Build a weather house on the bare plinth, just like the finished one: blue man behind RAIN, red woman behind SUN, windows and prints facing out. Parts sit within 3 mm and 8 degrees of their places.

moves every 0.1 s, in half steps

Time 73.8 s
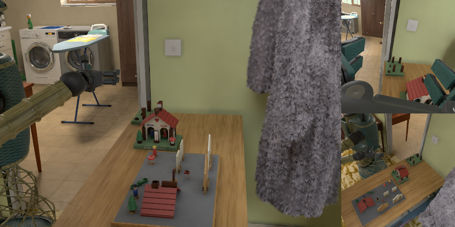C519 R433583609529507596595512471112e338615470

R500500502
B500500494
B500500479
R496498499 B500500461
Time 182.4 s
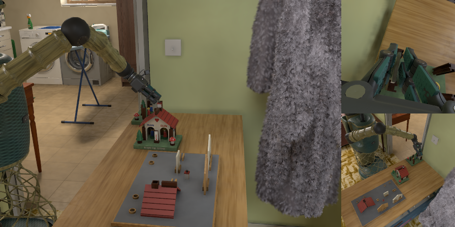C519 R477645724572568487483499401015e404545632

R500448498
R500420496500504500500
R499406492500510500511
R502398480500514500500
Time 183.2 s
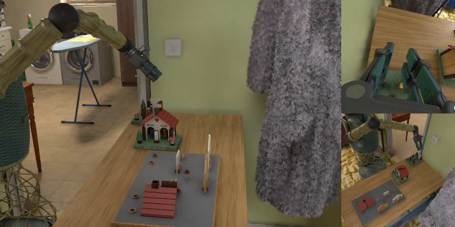C519 R479611711569568474465500406026e397530621

R518482393500524500500
R517496389500526500500
R517500389498528500500
R517500387498528500500
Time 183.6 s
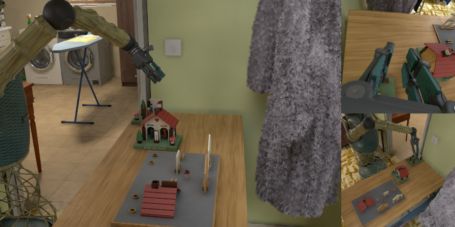C519 R483609687563568462449500414026e396526608

R517500387500528500500
R517502387500530500500
R517502389498530500500
R518500391498530500500
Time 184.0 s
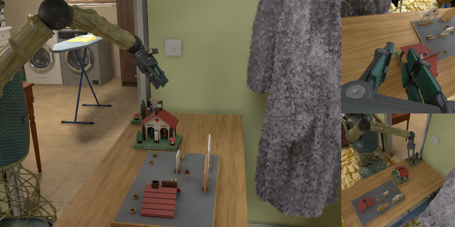C519 R487609663554568450432500427026e396525597

R517500389500530500500
R517500387500530500500
R517500387498530500500
R517500389500530500500
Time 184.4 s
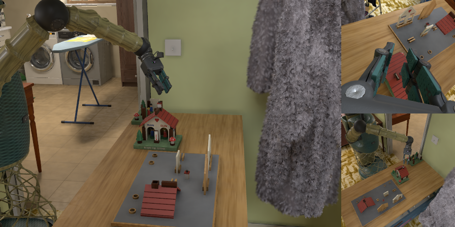C519 R491609638541567439417500444026e396525586

R516500391500530500500
R515500390500530500500
R515500390498530500500
R516500391498530500500
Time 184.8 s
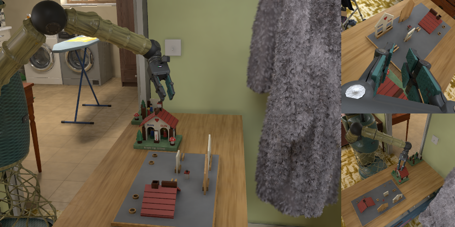C519 R494609614526568431407500464026e397527576

R516500391500528500500
R517498389500526500500
R517500389500526500500
R516502391498526500500
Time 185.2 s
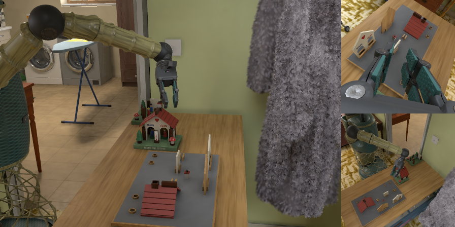C519 R498609590511568428401500484026e397530567

R516506393498526500500
R516520395500524500500
R515538402500522500500
R511564422498520500500
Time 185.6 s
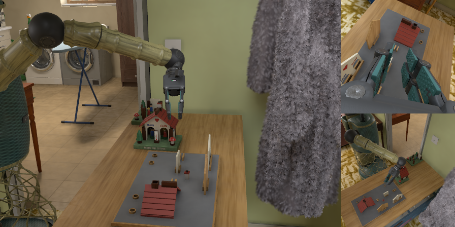C519 R501613567497568427400499503026e400536559

R508582445498520500500
R505586469498516500500
R502578484500512500500
R499560494
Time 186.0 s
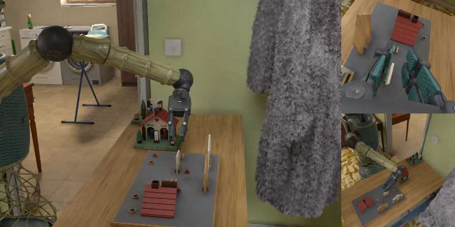C519 R503631559488567427401499515026e406547557

R500542500500502498500
R498522502
hold
hold
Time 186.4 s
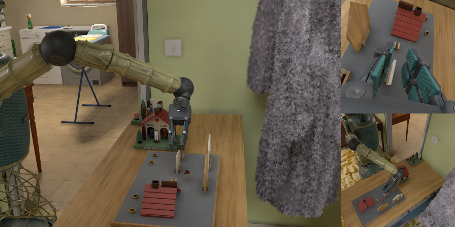C519 R503637558488567427401500516026e408549557

hold
hold
hold
R502522502
R502544502
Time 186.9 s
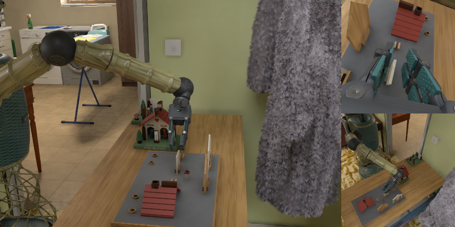C519 R503638559488568427401500516026e409550557

R502550500
R500538500
R498520502
hold
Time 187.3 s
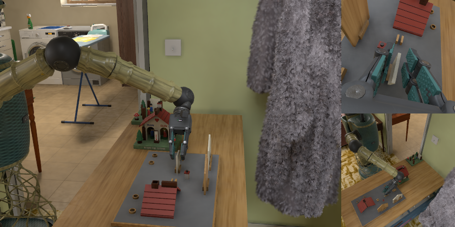C519 R503647559488567427401500516026e411554557

hold
R500498500500500500474
hold
hold
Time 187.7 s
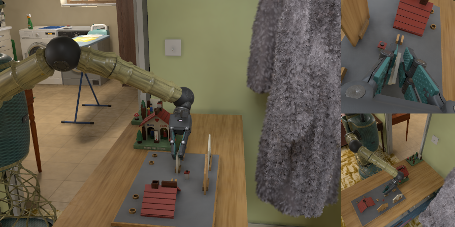C519 R503647559488567427401500516005e411554557

hold
R500498500
R500486500
R498470502
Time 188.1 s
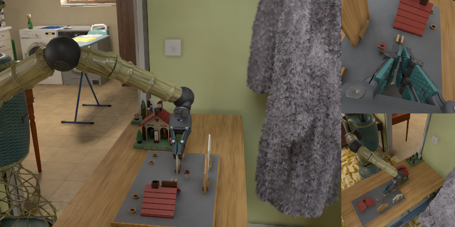C519 R503646558488567427401500516005e411554557

R498458502
R498456500
R500474500
R500492500
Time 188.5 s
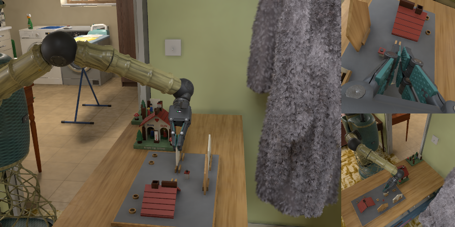C519 R503638559488568427401500516005e408550557

hold
hold
hold
hold
R500476502500496500500
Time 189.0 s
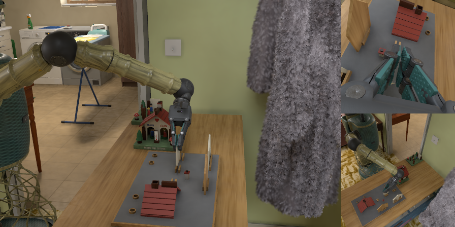C519 R503638559488567427401500516005e409550557

R500450502500492500500
R499422506500488500500
R497410508500484500500
R498400516500480500500
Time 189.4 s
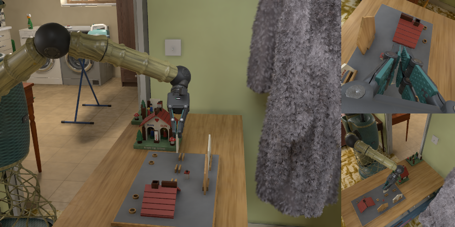C519 R503624560494568426400500507005e403542556

R495396525500478500500
R490400539500476500500
R488410552500476500500
R484428570498476500500
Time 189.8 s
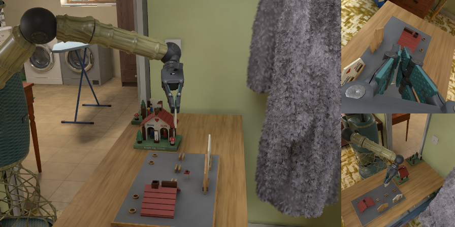C519 R501602568507568427401500490005e394530557

R482450589500474500500
R479474599500472500500
R478490603500472500500
R476500605500472502500
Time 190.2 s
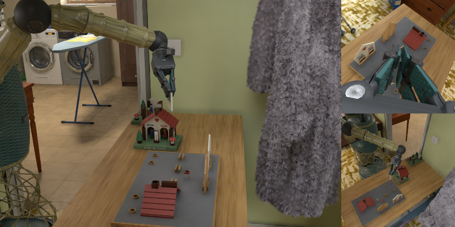C519 R497595588522567429405500469005e389523562

R478500607500472502500
R476500605500470500500
R476500605502470500500
R476500605502470500500
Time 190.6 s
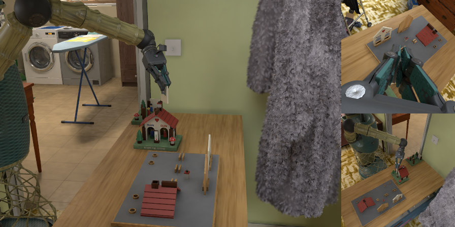C519 R492596611537567436414499449005e387519569

R478500605502470500500
R478500605500470500500
R476498605500470500500
R476500605502470500500
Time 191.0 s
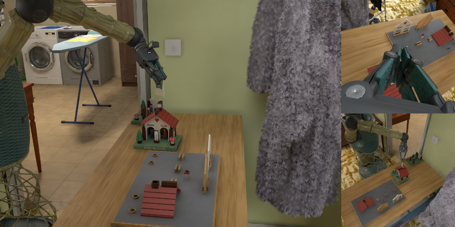C519 R486596634551567446427499431005e386516577

R476500605502470502500e503498526
R476500605500470502500e505500530
R478500605500470500500
R476500605500472500500
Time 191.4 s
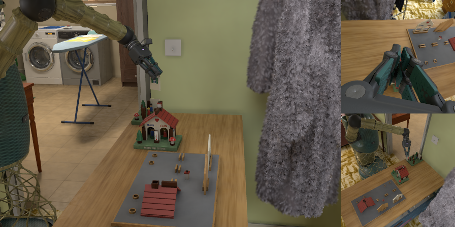C519 R481596657561568459445499417005e386516584

R476500605500472500500
R476508603502474500500
R477518601502474500500
R480542591500474500500
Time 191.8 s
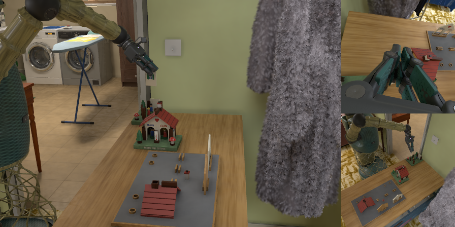C519 R476598680568568472462499407005e388517594

R483564576500476500500
R488584556502478500500
R492594537502480500500
R496588519500484500500
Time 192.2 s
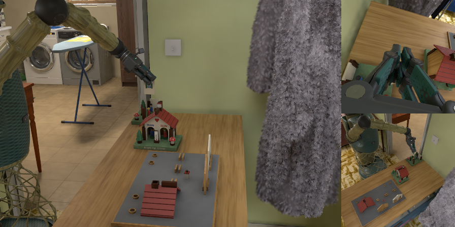C519 R473614693571568483478499402005e394522601

R499576508500488500500
R498558502
R498542500
R500522500
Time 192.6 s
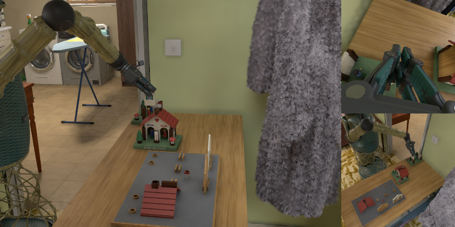C519 R473628694572568487483499401005e398527603

hold
hold
hold
hold
R500500500500498500500
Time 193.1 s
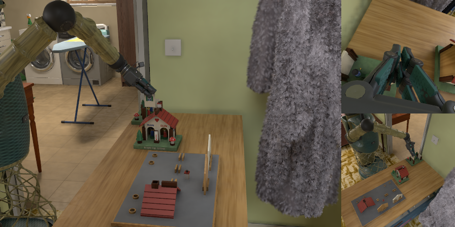C519 R473629694572568487483499401005e398528603

R500502500
R500506500
R498508500
R498506500
